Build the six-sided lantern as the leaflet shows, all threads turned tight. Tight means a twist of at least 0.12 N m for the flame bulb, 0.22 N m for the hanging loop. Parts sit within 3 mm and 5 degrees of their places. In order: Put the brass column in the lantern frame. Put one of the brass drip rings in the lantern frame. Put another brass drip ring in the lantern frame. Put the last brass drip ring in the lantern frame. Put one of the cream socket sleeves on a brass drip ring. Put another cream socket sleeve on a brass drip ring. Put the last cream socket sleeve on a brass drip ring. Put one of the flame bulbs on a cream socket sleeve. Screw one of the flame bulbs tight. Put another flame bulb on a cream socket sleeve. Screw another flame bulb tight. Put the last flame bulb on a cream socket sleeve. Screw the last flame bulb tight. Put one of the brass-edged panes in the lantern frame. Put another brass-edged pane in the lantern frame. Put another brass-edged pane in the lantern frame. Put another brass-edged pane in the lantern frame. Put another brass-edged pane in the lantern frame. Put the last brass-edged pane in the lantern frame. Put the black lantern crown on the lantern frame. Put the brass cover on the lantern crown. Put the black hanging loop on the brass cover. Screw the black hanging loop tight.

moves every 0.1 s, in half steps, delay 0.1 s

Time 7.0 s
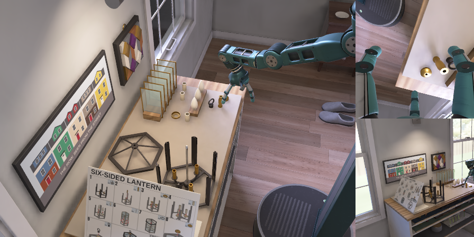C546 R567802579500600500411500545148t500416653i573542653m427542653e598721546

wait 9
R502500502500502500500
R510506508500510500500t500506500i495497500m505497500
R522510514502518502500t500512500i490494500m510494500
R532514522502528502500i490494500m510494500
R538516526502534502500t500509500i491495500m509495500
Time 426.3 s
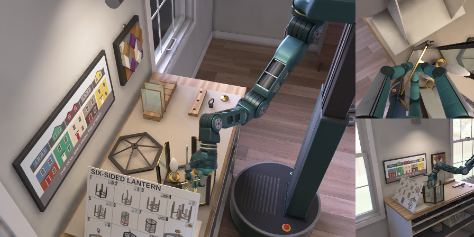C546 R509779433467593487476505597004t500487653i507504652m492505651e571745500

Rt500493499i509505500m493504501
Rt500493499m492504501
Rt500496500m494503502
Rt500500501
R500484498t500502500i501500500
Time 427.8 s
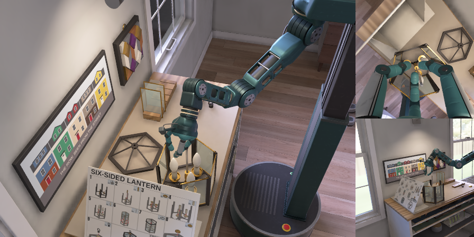C546 R490747451473596493508510599020t500482652i516509652m484509653e553728503

R447488594502530488500
R449496598502530488500
R453500598502530490500
R457506600502530490500
R461510602502528490500
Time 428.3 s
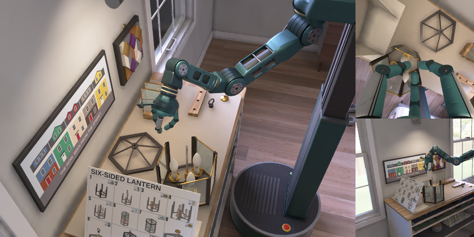C546 R477745477483599500537506593020t500482652i516509652m484509653e545724515

R465512604502528490500
R469512604502528490500
R473514604500530490500
R475514604500530492500
R477514604500528492500
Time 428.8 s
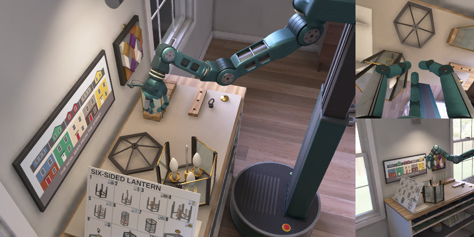C546 R470749506494600504561501579020t500482652i516509652m484509653e541723529

R481514606500528494500
R483514608500530494500
R485514608500530496500
R487512608500530496500
R489514608498530498500
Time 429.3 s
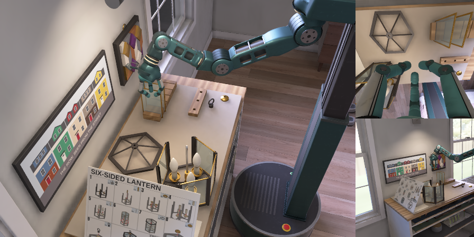C546 R466752535500600504580498560020t500482652i516509652m484509653e540722544

R491514608498530500500
R491516608498530500500
R493522606498532500500
R493528602498532502500
R495534586498526502500
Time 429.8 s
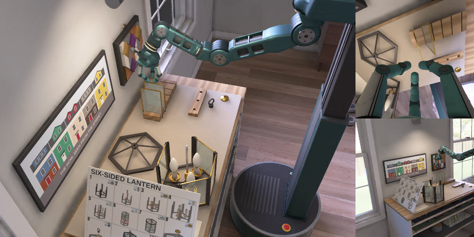C546 R464758566502600500595498531020t500482652i516509652m484509653e541721558

R496540560500518502500
R498540534500512502500
R500538514
R500526502
R500512498
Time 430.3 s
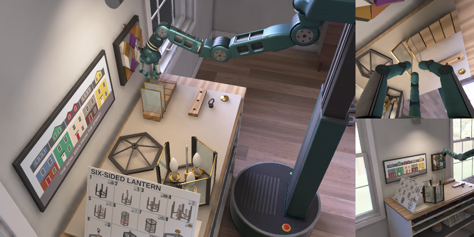C546 R464768576501600499598499522020t500482652i516509652m484509653e543723562

hold
hold
hold
R500526504t500497500i502501500m497502500
R500550506500500502500
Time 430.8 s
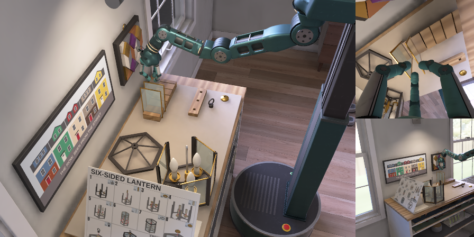C546 R464772576501600500598499522022t500481652i517510652m483510653e543724562

R500550504t500497500i502501500
R500538502
R500526500
R500520500
R498510500
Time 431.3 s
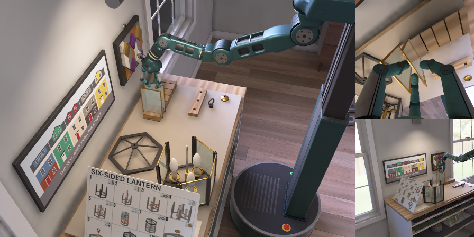C546 R464781576500600500598500522026t500479652i518510652m481511653e545726562

hold
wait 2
Rt500504500i496498500m505497500
hold
Rt500504500i496498500
Rt500504500i496498500m505497500
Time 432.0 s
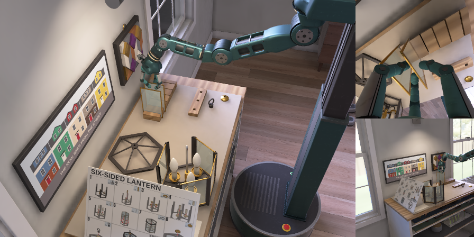C546 R464781576500600500598500522019t500482652i515509652m485509653e545726562

Rt500504500i496498500m505497500
Rt500504500i496498500m505497500
Rt500504500i496498500m505497499
Rt500504500i496498500m505497499
Rt500504500i498499500m503498500
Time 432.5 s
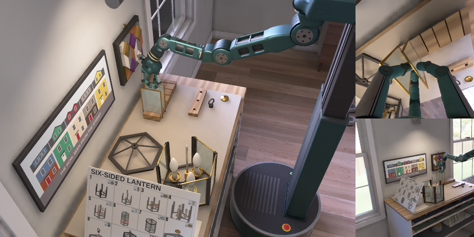C546 R464781576500600500598500522006t500488652i511506653m491505653e545726562

Rt500505500i500500499m500500499
Rt500505500i500500499m500500499
Rt500505500
Rt500504498i493496497m507496497
Rt500510493i484491491m516491491
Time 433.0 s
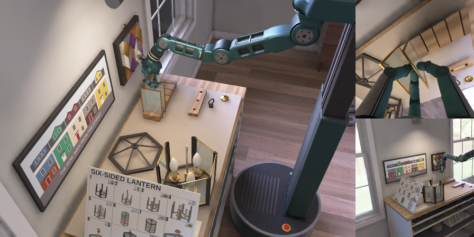C546 R464781576500600500598500522003t500493653i512507653m492505652e545726562

Rt500512491i481489488m518489488
hold
R500484500i482489489m517490489
R500456500t500512493i482489488m517490489
R500426498502500500500t500513493i481489488m517490488
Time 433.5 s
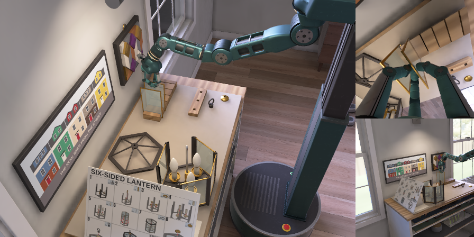C546 R464777576500600500598500522000t500493651i510506652m494503651e544725562

R502402496504498500500t500514492i480488487m519489487
R506392490506496498500t500516490i478487484m521488484
R508390486508496496500t500517489i476486483m522487483
R512392478508496496500
R518396470508496496500
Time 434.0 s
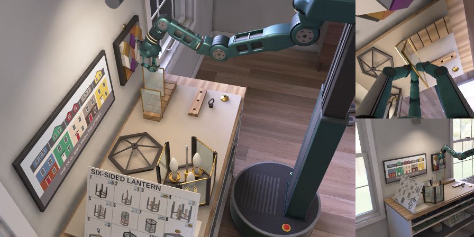C546 R465749573501600505597498525000t500493651i509505652m494503651e540718560

R522402456506496496500
R524410440504494498500
R524428424502492500500
R525446410500490498500
R523462400498488498500
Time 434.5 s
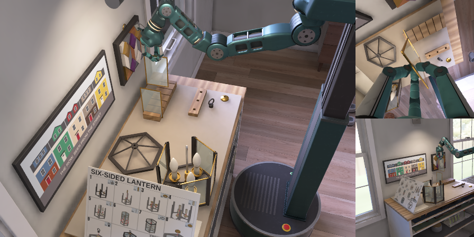C546 R471728556502600509595496531000t500493651i509505652m494503651e537713551

R525474396496486498500
R527482394496484498500
R529486394496484500500
R531488396494484500500
R535490396494482498500
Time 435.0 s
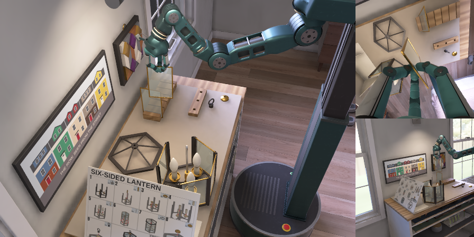C546 R478723527501600505590497544000t500493651i509505652m494503651e537714535

R537490396494482498500
R539492398496482500500
R543494400496482500500
R547498400496480500500
R545502408496480500500
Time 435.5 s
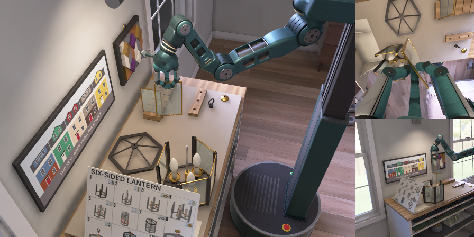C546 R488721499500600502580499560000t500493651i509505652m494503651e540716519

R540508422498484498500
R534514438498488498500
R526518454498490500500
R518520470498492500500
R510520484
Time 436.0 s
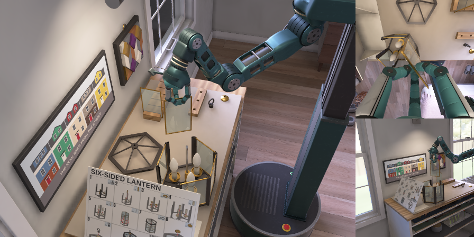C546 R496725483500600500573499568000t500493651i509505652m494503651e545720511

R504520494
R502516498
R502514500500498500500
R500510502
R500506502
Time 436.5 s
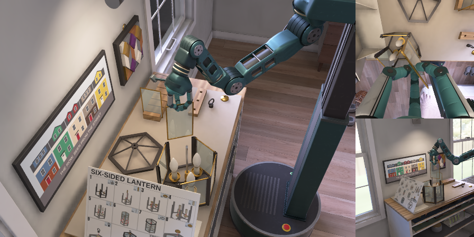C546 R497730482501600500572499569000t500493651i509505652m494503651e547723511

hold
hold
hold
R500502498
R500506498502500500500
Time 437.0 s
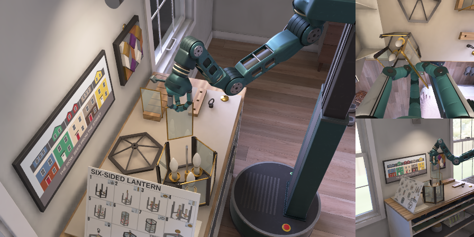C546 R497730482501600500572499569000t500493651i509505652m494503651e547724511

R500508498504502500500
R500506498506502500500
R500506496504500498500
R500506496504500498500
R500508500
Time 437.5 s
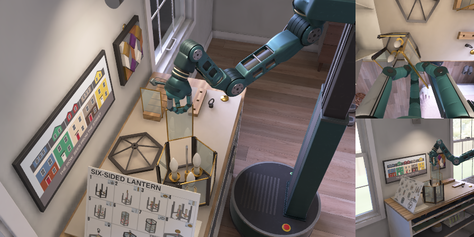C546 R496733481502600504573496569000t500493651i509505652m494503651e548724509

R500506500
R500506502
R502506502
R502508500
R500508500
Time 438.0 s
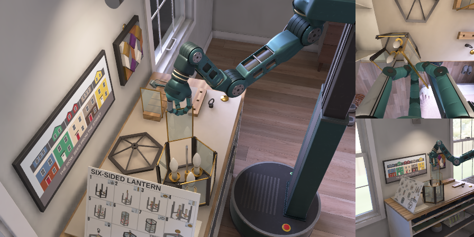C546 R497735481502600505573496569000t500493651i509505652m494503651e549725509

R500504500
hold
hold
R500520500
R500546500500498502500
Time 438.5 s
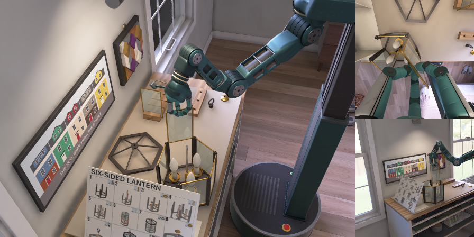C546 R496737481502600505573496569000t500493651i509505652m494503651e549727510

R500570500
R500580500500500500500
R502588502
R502590502
R500588500
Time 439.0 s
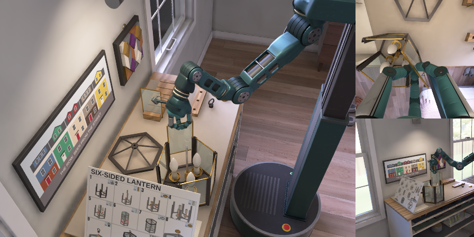C546 R496759481502600505572495569000t500493651i509505652m494503651e557739513

R500584500
R502570500
R502552500
R500534500
R500524500
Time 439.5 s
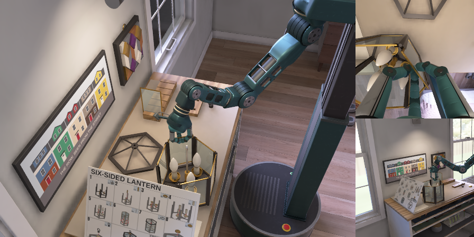C546 R496776481501600505572496569000t500493651i509505652m494503651e562746516

R500516502
R500510500
hold
hold
hold
R500500500t500514491i479488485m519489485
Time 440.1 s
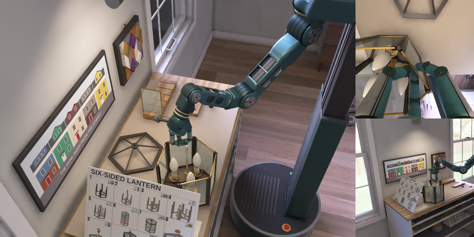C546 R496779481501600505572496569000t500493651i509505652m494503651e563747516

Rt500504496i489494492m508495493
Rt500493500i502501499m495503500
Rt500489501i506504500m490506501
Rt500489502i507504501m489506502
Ri506504501m490505502
Rt500498501i503502501m496502501
Ri500500501m499500500
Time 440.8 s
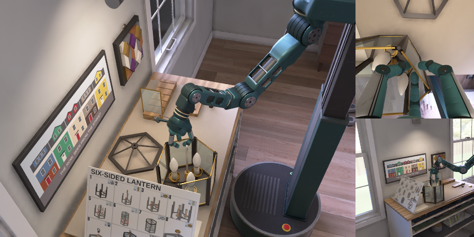C546 R496779481501600505572496569022t500481652i517510652m483510652e563747516

R500486502i499499500m501499500
R500462502
R496438510
R490424526502498500500
R480428550504496500500
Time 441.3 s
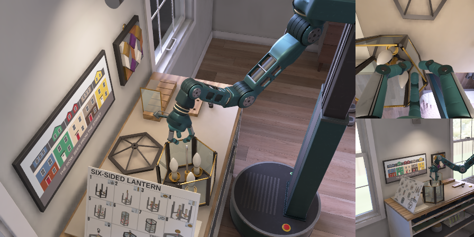C546 R496769483501600505572496569020t500482653i516509653m484509653e559743516

R474446576506496498500
R469468594506498496500
R471482600506500496500
R475490604508500496500
R477496604508500498500
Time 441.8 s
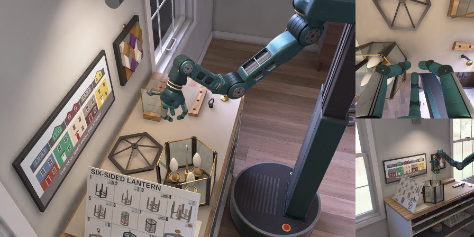C546 R489759506503599510571491570020t500482653i516509653m484509652e551738526

R481500602506502498500
R483502604506502496500
R487502606506502496500
R489502606
R491500604504500498500
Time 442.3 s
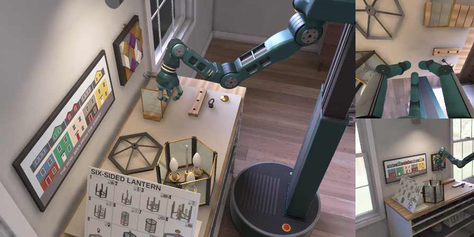C546 R486759534506599515571485569020t500482653i516509653m484509652e549737541

R493500606
R497500606
R501500606502500500500
R505498606504500500500
R507498606
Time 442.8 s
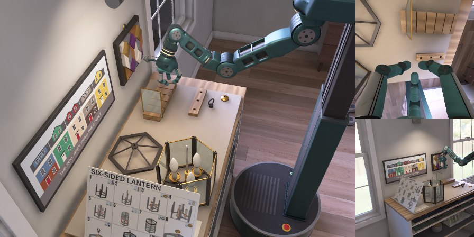C546 R486759566507598518571483568020t500482653i516509653m484509652e549735556

R509498604
R513498604502500502500
R517498600
R519496592502500504500
R514496566
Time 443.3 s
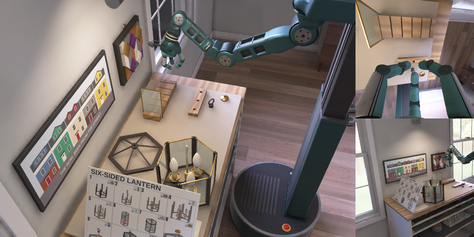C546 R490758591506598519571483568020t500482653i516509653m484509652e552732571

R508498530
hold
hold
hold
hold
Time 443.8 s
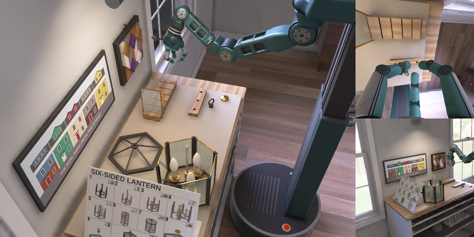C546 R491758597505598519571483568020t500482653i516509653m484509652e552732573

B499500499
B493500491
R500500500 B480500475
R504498502 B467501457
B456502442
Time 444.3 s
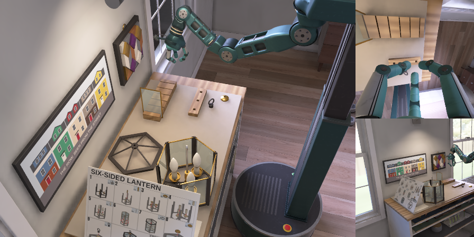C546 R498759602506598519574483565020t500482653i516509653m484509652e562732576

R516490502 B449503434
R510494500 B447503432
B450503435
B456503443
B466502457
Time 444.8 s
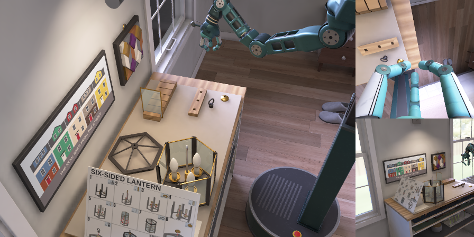C546 R545757622509598517588484545020t500482653i516509653m484509652e599732582

R492504500 B479501475
R492504500
B499501507
R490506502 B499501517
B497501527
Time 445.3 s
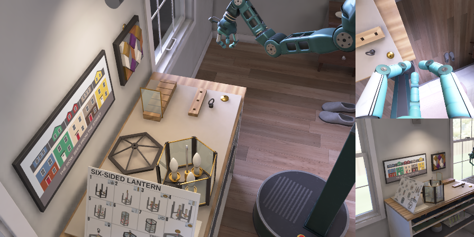C546 R555758624510598516590484541020t500482653i516509653m484509652e605732580

R502496494500500500500 B496501535
B495501544
B493500552
B492500560
R496502500 B492500566
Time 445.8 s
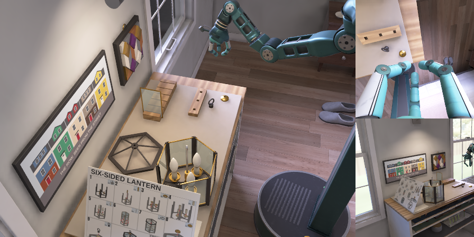C546 R543758603508598518582484554020t500482653i516509653m484509652e597732566

B492500571
B491500576
R502498498 B490500580
B490500583
B490500584
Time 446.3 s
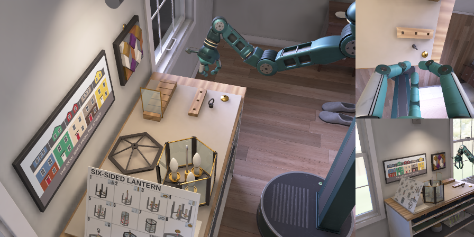C546 R528758562503598519565483575020t500482653i516509653m484509652e591732541

B490500584
B490500582
B490500579
B490500576
B491500571
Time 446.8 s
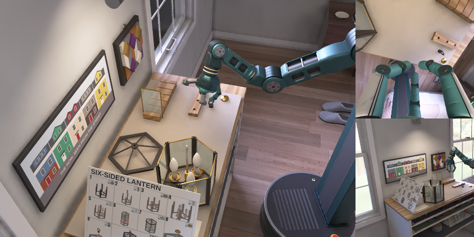C546 R526758515497598519540483590020t500482653i516509653m484509652e592732514

B492500565
B493500558
B493500550
R500500502 B495500541
R500500504 B496501532
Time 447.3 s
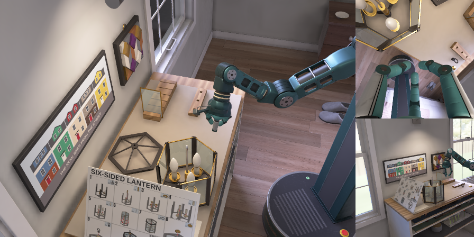C546 R533758481493598518519483597020t500482653i516509653m484509652e598732496

B497501521
B498501511
R498500504 B502501502
B510501493
B522500484
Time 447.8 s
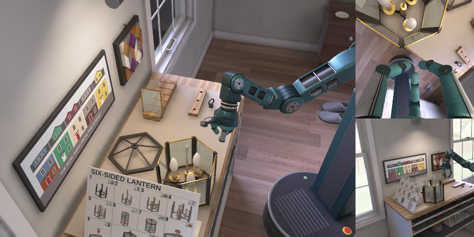C546 R536757473492598518514483598020t500482653i516509653m484509652e598732492

B535500474
B546499465
B554498460
R494504502 B560497457
B564497456
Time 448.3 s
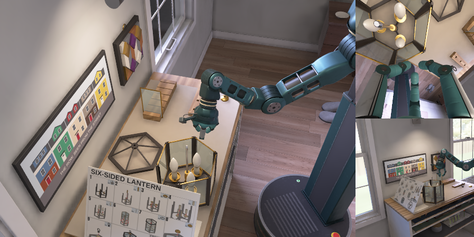C546 R511758479493598519522483596020t500482653i516509653m484509652e572732493

B564496457
B562496459
B557497464
B551497470
B541498475
